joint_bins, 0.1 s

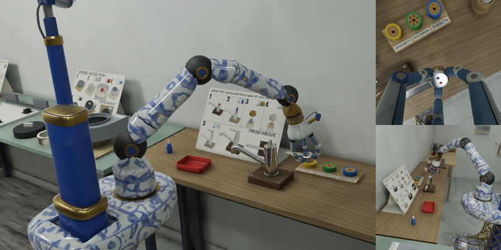R joints 37 43 -2 77 2 42 105, 559 -386 928, 25 -18 -95, -80 -60 -9, 30, tips 0 -22 144, 20 12 145, -21 12 145. Torso joints 513. Camera -853 -1123 1659, 69 64 -35, 66 -75 -9

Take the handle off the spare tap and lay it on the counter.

129 142 128 114 129 136 126 27 128 128 128 128 128 128 128 128 128 128
